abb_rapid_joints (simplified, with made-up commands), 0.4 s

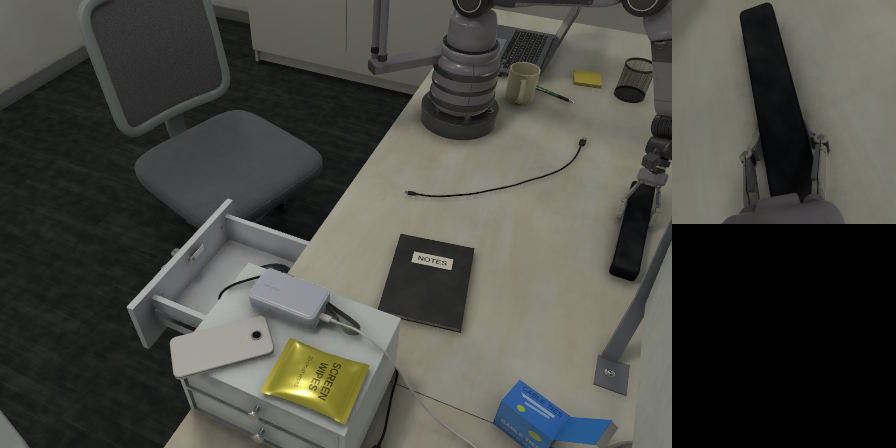R joints -30 71 86 -69 36 140, 495 161 171, 38 -42 -82, -74 -67 0, 50. Camera 1113 -743 996, -68 24 -69, 34 94 -1
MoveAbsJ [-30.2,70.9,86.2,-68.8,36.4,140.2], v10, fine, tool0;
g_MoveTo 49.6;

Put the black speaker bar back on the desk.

MoveAbsJ [-30.3,71.1,86.1,-68.9,36.5,140.3], v10, fine, tool0;
g_MoveTo 79.8;
